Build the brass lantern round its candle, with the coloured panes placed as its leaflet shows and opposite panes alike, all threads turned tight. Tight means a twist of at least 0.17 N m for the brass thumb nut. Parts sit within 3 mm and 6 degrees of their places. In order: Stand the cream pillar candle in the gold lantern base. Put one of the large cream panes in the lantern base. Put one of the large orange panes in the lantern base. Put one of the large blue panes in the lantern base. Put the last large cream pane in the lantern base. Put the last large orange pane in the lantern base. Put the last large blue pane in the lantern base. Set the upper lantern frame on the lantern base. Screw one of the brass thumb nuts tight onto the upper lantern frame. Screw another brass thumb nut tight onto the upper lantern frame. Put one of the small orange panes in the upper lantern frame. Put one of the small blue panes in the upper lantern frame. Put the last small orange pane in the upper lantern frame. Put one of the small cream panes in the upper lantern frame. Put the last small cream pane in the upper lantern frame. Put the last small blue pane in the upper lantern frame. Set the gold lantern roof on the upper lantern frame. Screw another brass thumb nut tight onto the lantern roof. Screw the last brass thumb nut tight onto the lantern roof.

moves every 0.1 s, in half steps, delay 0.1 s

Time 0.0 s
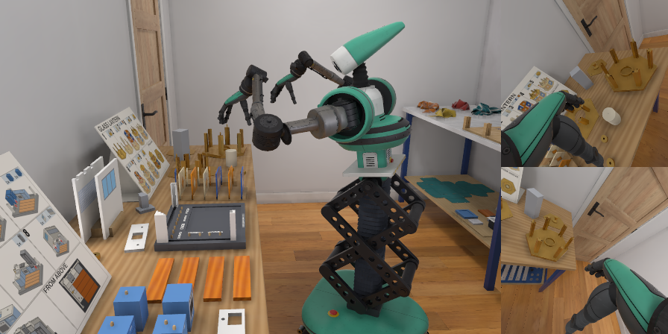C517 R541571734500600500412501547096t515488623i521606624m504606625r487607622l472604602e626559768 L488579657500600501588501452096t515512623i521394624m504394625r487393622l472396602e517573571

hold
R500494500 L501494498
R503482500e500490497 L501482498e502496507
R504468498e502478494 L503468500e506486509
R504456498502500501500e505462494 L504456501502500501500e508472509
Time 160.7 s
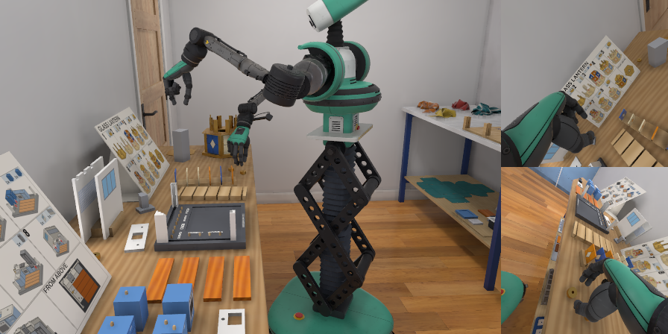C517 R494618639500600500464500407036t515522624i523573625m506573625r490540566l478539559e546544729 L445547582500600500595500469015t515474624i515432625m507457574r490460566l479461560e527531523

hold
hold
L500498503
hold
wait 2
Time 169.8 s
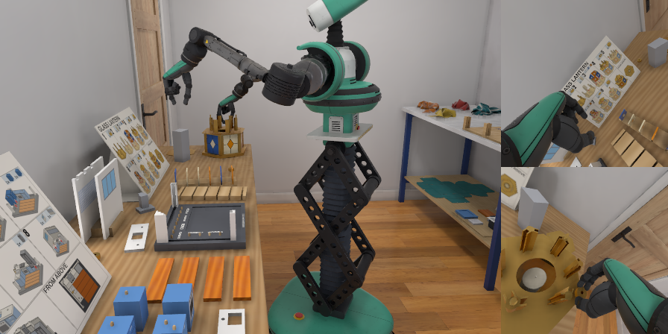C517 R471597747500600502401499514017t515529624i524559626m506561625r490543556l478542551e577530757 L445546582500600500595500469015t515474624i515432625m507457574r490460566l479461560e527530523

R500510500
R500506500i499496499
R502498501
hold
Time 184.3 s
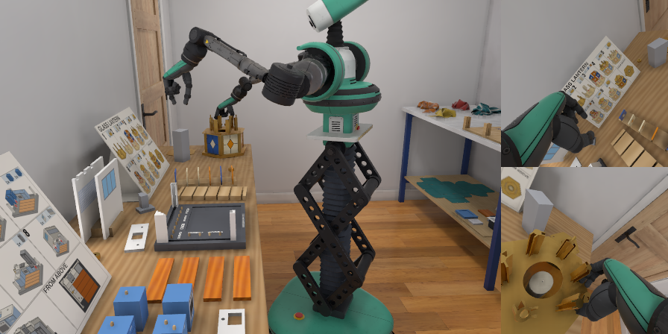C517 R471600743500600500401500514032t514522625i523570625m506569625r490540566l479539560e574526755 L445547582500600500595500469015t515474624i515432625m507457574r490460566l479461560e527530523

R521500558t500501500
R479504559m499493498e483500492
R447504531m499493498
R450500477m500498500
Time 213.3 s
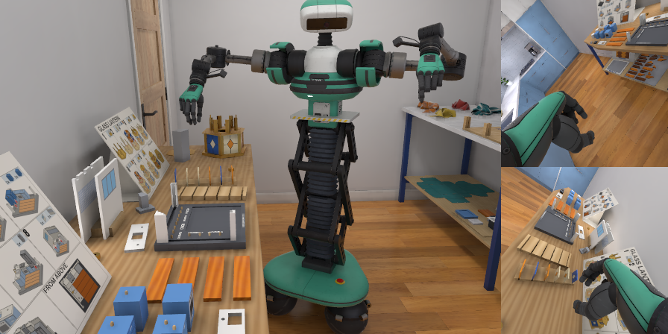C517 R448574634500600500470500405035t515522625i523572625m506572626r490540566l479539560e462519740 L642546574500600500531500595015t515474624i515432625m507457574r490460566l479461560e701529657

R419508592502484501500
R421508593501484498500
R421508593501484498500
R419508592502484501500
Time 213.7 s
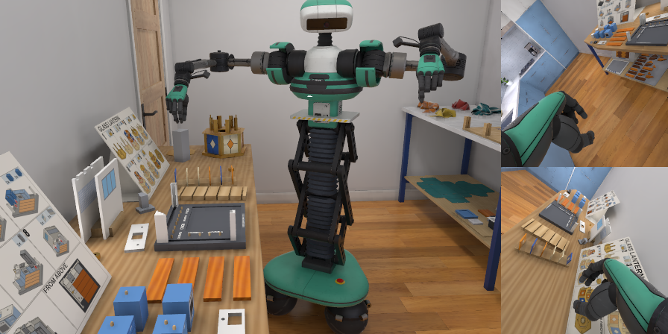C517 R431576654500600500482500402035t515522625i523572625m506572626r490540566l479539560e464525755 L642547574500600500531500595015t515474624i515432625m507457574r490460566l479461560e701530657

R419508592502484501500
R419510592500484500500
R420514590500484500500
R424524588502484501500
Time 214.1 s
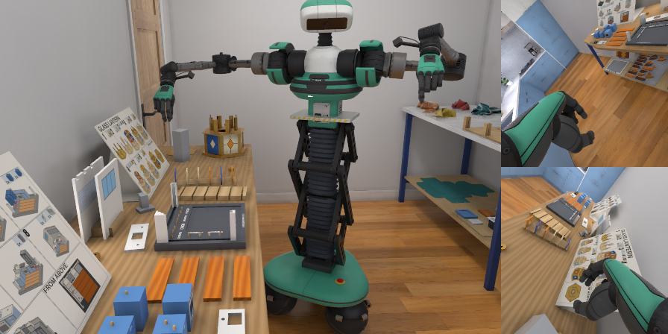C517 R414578674500600500493500400035t515522625i523572625m506572626r490540566l479539560e467527762 L642546574500600500531500595015t515474624i515432625m507457574r490460566l479461560e701530657

R438552573502488501500
R452584554502490501500
R465606536
R478612523502496501500
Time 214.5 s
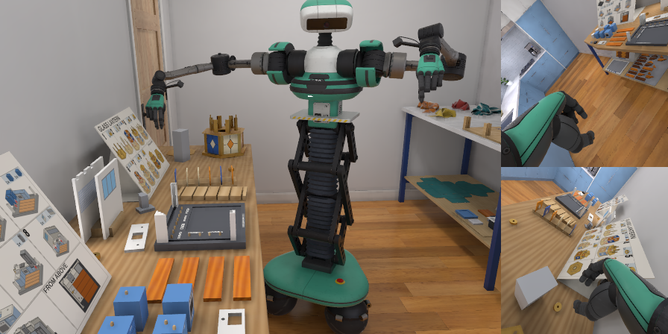C517 R401592689500600500502500400035t515522625i523572625m506572626r490540566l479539560e466528760 L642546575500600500531500595015t515474624i515432625m507457574r490460566l479461560e701530657

R488606513
R494592505
R498570503
R500546500499500502500e499524484
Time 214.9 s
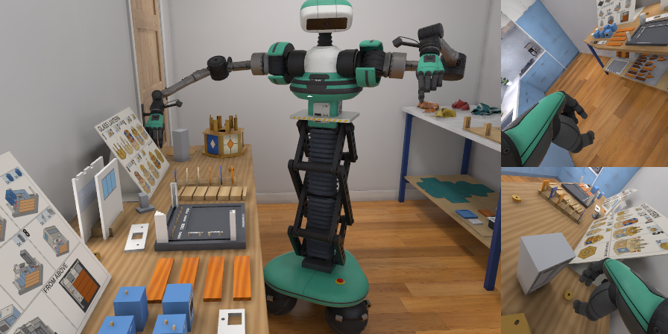C517 R399613692501600501504501400035t515522625i523572625m506572626r490540566l479539560e463532750 L642547574500600500531500595015t515474624i515432625m507457574r490460566l479461560e701530657

R500522500
R502508501
hold
hold
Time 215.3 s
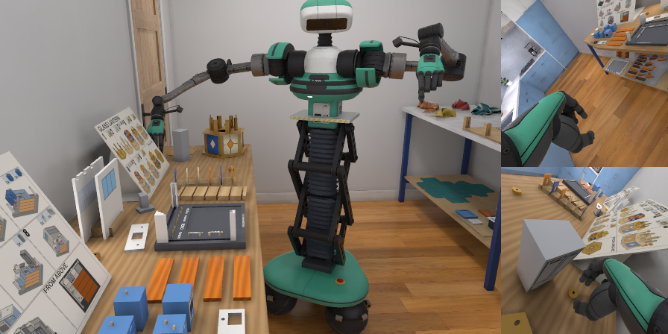C517 R399618692500600500504500400035t515522625i523572625m506572626r490540566l479539560e463535748 L642546574500600500531500595015t515474624i515432625m507457574r490460566l479461560e701530657

hold
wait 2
R501502498500510500500
R501506498500520500500
R502510497500526500500
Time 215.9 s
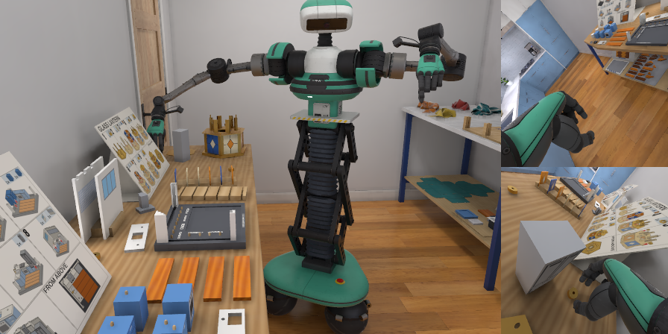C517 R399618691500600500499500400035t515522625i523572625m506572626r490540566l479539560e463535749 L642547574500600500531500595015t515474624i515432625m507457574r490460566l479461560e701530657

R504512495500526500500
R502518497500522500500
R501526498500516500500
R500530500500510500500
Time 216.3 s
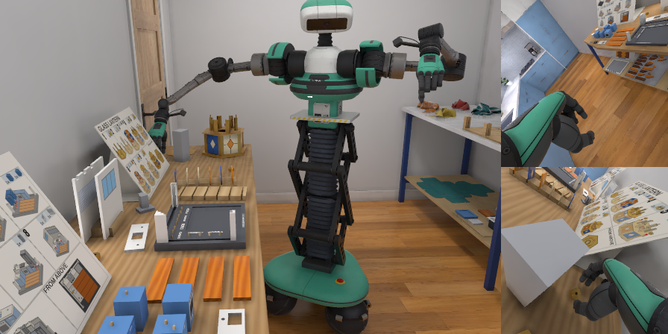C517 R400622691500600500481500402035t515522625i523572625m506572626r490540566l479539560e464534753 L642546575500600500531500595015t515474624i515432625m507457574r490460566l479461560e701530657

R500530500
R500518500
hold
hold
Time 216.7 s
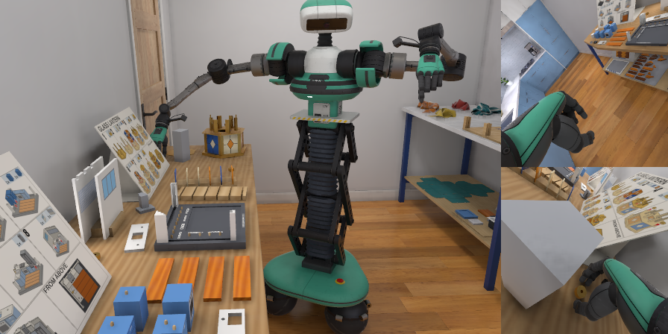C517 R400627691500600500478500402035t515522625i523572625m506572626r490540566l479539560e464536751 L642546574500600500531500595015t515474624i515432625m507457574r490460566l479461560e701530657

Rt500504500i500498501m500496500
Rt500506500i500496501m500494500
R500500500i500495500
Rt500505500i500493500m500494500
Rt500505500i500493500m500494500
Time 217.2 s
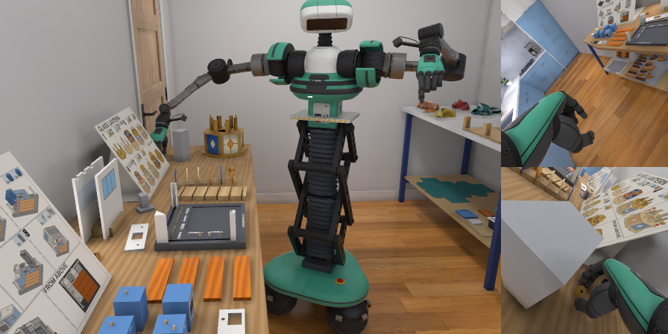C517 R400627691500600500478500402025t515527625i523568626m506567626r490540566l479539560e464536751 L642546574500600500531500595015t515474624i515432625m507457574r490460566l479461560e701530657

Ri500494500m500494500
Rt500500499i500493499m500499499
Rt500504499i500496499m500497499
Rt500510497i499496498m500496498r500500498l500500498
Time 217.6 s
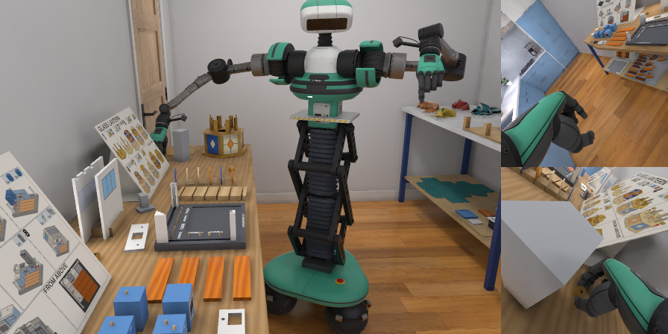C517 R400627691500600500478500402019t515528625i524561626m506563626r490540566l479539560e464536751 L642547574500600500531500595015t515474624i515432625m507457574r490460566l479461560e701530657

Rr500500497l501500497
Rt501509498
Rt501509498m500496498r500500497l501501497
Rr500500497
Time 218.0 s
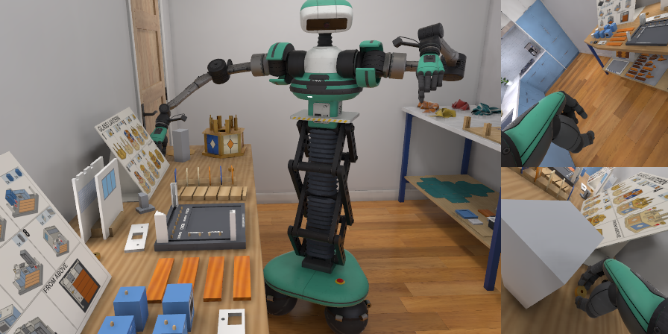C517 R400627691500600500478500402018t515530624i524562625m506562626r490540563l479539557e464536751 L642546574500600500531500595015t515474624i515432625m507457574r490460566l479461560e701530657

Rl500500498
Ri500495499r500500497l500500498
R500496500t501510498m500495498l500500498
R500482500i499495499r500501497l500501498
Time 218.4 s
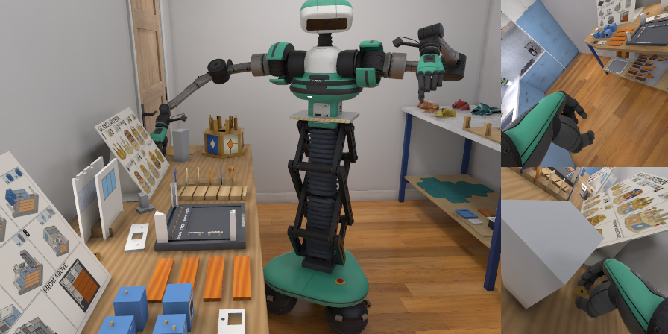C517 R400627691500600500478500402017t515530624i524562625m506562625r490540560l479540554e464536751 L642546574500600500531500595015t515474624i515432625m507457574r490460566l479461560e701530657

R500460500t502510497l500501498
R500434500
R503412500r499501499l500501499
R504394498500498500500i499494498l500501499
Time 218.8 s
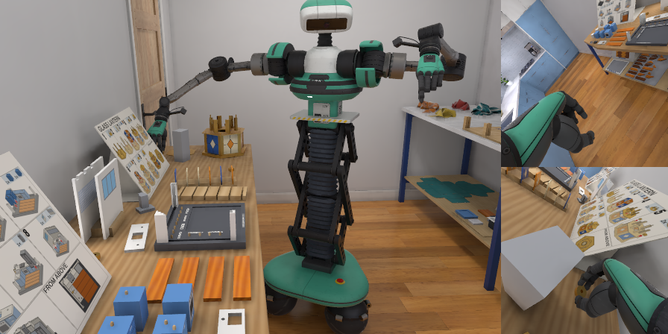C517 R400617691500600500478500402017t516530624i524562626m506562625r490541557l479541552e464533755 L642547574500600500531500595015t515474624i515432625m507457574r490460566l479461560e701530657

R507380498500496500500t501511497m500494498r500501499
R515376494500492500500r500501499
R524380488501488498500
R544392475500476497500t501512497r500501499
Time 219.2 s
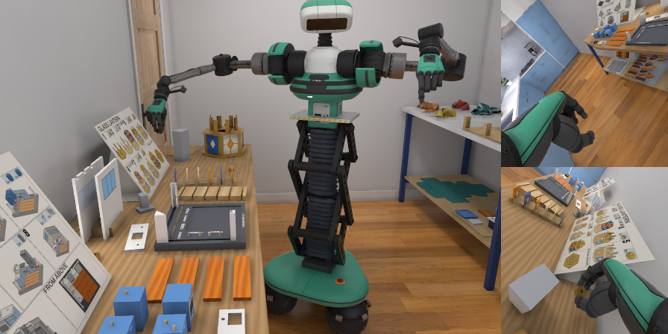C517 R402591689499600500482500402017t516530624i524562625m506562625r490542556l478542551e468529765 L642546575500600500531500595015t515474624i515432625m507457574r490460566l479461560e701530657

R565410463500464497500
R587444453501452498500
R605474443500444500500
R611490438500440500500
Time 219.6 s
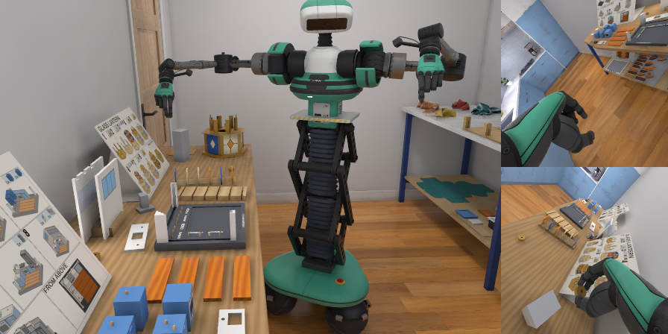C517 R417575681499600500511500401017t516530624i524562625m506562625r490543556l478542551e468527766 L642546575500600500531500595015t515474624i515432625m507457574r490460566l479461560e701530657

R612494437501438498500
R615494436500438497500
R614496438500440497500
R614496438501440498500
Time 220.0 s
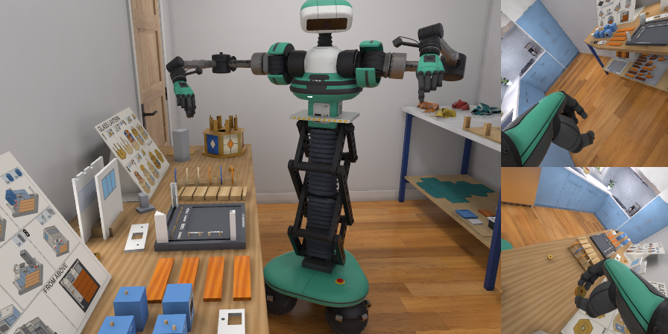C517 R441573668499600500553500415017t516530624i524562625m506562625r490543556l478542551e466527761 L642546574500600500531500595015t515474624i515432625m507457574r490460566l479461560e701530657

R614496438501438498500e481492436
R613494439500440497500e482488427
R610494440498440499500e487486418
R609496437500440500500e492492407
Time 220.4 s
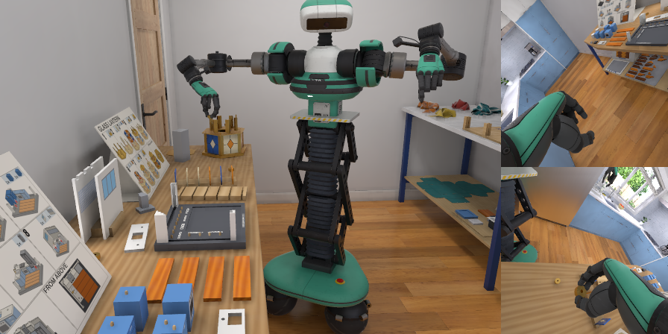C517 R465573655499600500585501447017t516530624i524562625m506562625r490543556l478542551e463526748 L642546574500600500531500595015t515474624i515432625m507457574r490460566l479461560e701529657

R606492435500442500500
R601494441501446498500
R595494449500450497500
R576496465498460499500
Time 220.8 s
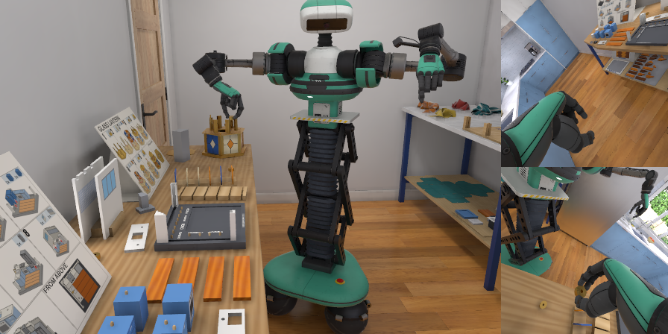C517 R487571642500600500599500487017t516530624i524562625m506562625r490543556l478542551e462524727 L642547574500600500531500595015t515474624i515432625m507457574r490460566l479461560e701530657

R551498478500474500500
R526498492500488500500
hold
R499498502498500499500
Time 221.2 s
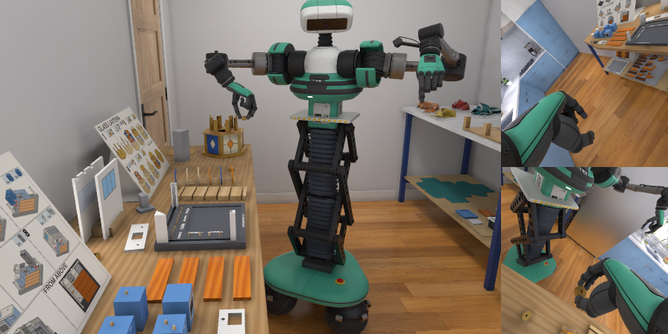C517 R497571637500600500600500504017t516530624i524562625m506562625r490543556l478542551e464524715 L642547574500600500531500595015t515474624i515432625m507457574r490460566l479461560e701530657

hold
R498500499
B500499494
B500497484
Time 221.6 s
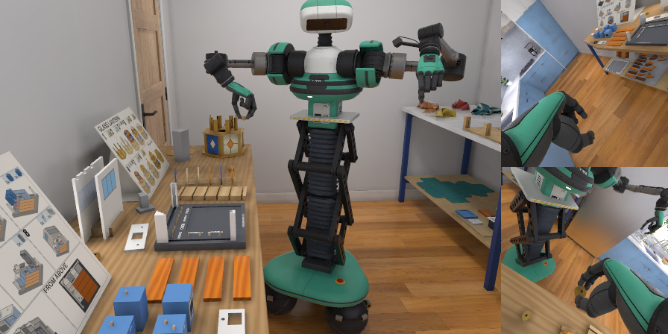C517 R497571637500600500600500504017t516530624i524562625m506562625r490543556l478542551e464525715 L642547574500600500531500595015t515474624i515432625m507457574r490460566l479461560e701530657

B501496473
B501494463
B500492452
B500491443
